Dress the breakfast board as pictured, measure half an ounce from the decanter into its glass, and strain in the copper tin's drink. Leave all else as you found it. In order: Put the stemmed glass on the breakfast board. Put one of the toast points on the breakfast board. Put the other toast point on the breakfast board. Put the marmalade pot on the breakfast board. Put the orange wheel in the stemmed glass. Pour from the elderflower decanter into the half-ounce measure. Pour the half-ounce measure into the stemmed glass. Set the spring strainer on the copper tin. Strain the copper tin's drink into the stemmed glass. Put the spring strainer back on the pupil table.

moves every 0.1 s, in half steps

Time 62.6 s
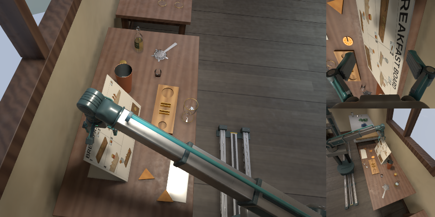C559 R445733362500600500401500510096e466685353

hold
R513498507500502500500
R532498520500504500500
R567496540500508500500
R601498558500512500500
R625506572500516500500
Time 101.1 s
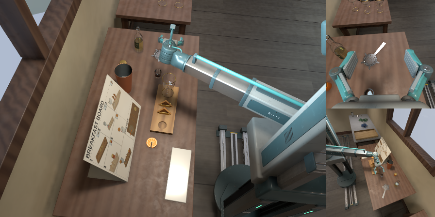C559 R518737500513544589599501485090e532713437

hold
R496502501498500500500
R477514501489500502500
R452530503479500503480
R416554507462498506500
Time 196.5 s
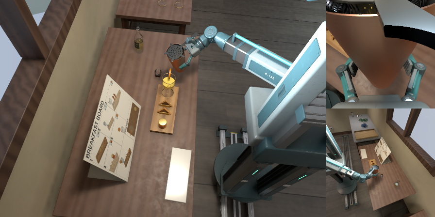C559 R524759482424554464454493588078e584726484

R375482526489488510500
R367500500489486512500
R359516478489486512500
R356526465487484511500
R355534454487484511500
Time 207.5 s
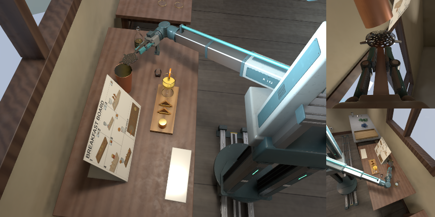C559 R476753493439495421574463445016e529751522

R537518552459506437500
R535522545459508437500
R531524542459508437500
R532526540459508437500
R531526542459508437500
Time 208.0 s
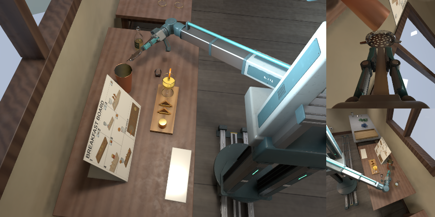C559 R483757502434501425547423458016e538751528

R532526540459510437500
R532526540459510437500
R532526540459510437500
R532526540459508437500
R532526540457508437500
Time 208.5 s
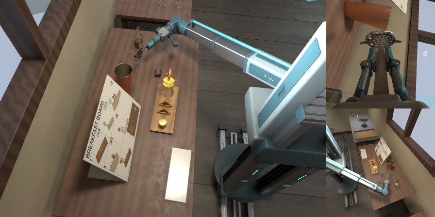C559 R489762510432509428508402480016e544751533

R532526540457508437500
R533526543457510437500
R535528543459512437500
R537528543459514439500
R539530544459516439500
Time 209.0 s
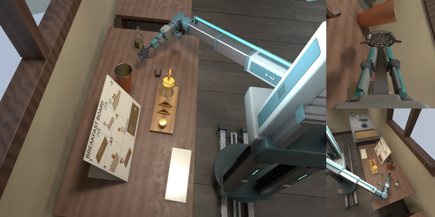C559 R496767518432518429466406508016e550752540

R541530546458518441500
R541532546456520441500
R542532549456522441500
R544534549456522441500
R544534549458524443500
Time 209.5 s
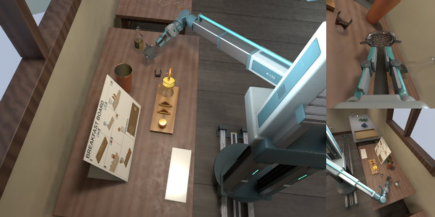C559 R503773527432525431436433538016e557753547

R546534550458524443500
R546534550458526443500
R546534552458526441500
R546534552458526441500
R542536549461524446500
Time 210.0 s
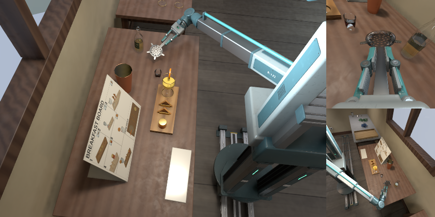C559 R512780537432533435427475563016e564755554

R535546537469518458500
R525556526478512470500
R513556513
R506552508
R505546505
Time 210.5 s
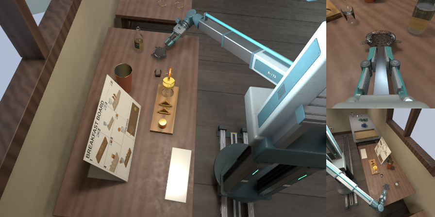C559 R517790542434537435430499571016e567762558

R503540505500502498500
R503538503
R503540503
R501536502
R501528502
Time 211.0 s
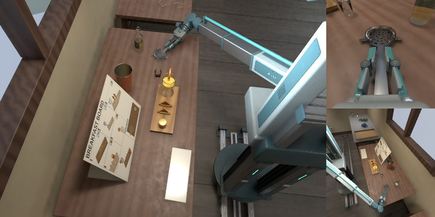C559 R518796543433537435430500572016e568769559

hold
hold
hold
hold
R500502500500500498528
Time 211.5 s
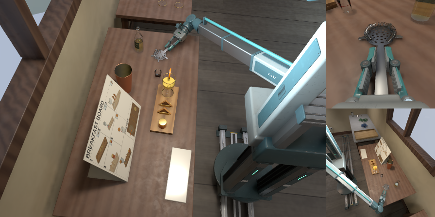C559 R518799543433537435430500572016e568770559

hold
hold
hold
hold
hold
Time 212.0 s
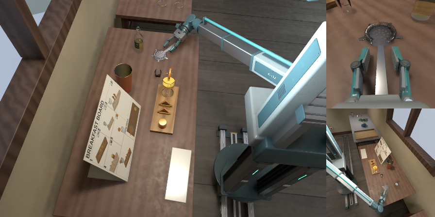C559 R518799543434538435430500572044e568770559

hold
hold
R500482500
R500462500
R505430505
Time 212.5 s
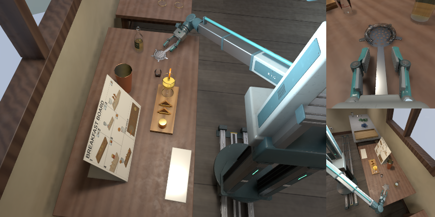C559 R518797543434538435430500572044e568768559

R510402511500500500536
R520378519
R527366525
R527378525
R522402521500500502500
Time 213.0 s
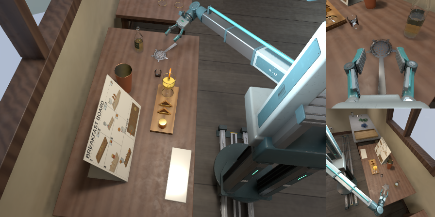C559 R521778546434538436430500572060e571749562

R513438513
R508468508
hold
hold
hold
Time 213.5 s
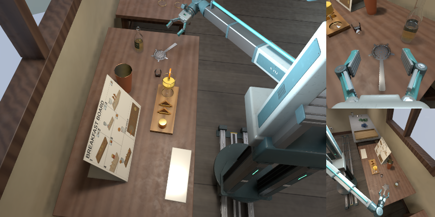C559 R523768548433537436430500572080e573742563

R500500500
hold
hold
hold
hold
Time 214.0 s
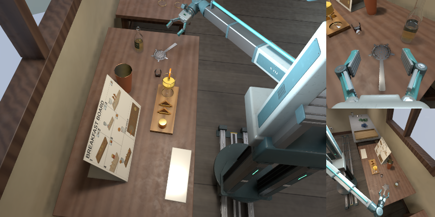C559 R523768548433537435430500572080e573743563

hold
hold
hold
hold
hold
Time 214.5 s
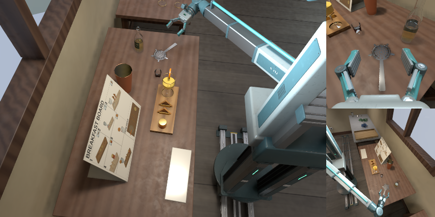C559 R523768548433537435430500572080e573743563

hold
hold
hold
hold
hold
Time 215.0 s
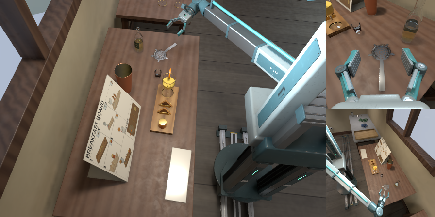C559 R523768548433537435430500572080e573743563

done
